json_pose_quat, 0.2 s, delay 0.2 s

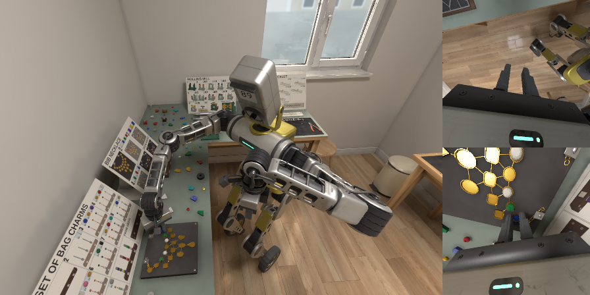R 548 -95 34, 0 0 -100, 99 -13 0, 14. L 341 214 317, 0 -1 -100, -87 -49 1, 24. Base. Camera 653 436 877, -51 -59 -63, -75 66 -1
{"right": {"position": [0.548, -0.095, 0.034], "rotation": [0.001, -0.751, -0.661, -0.002], "gripper": 0.014}, "left": {"position": [0.341, 0.214, 0.317], "rotation": [0.004, 0.863, -0.506, 0.000], "gripper": 0.024}, "base": [0.000, 0.000, 0.000]}

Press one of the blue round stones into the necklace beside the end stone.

{"right": {"gripper": 0.027}}
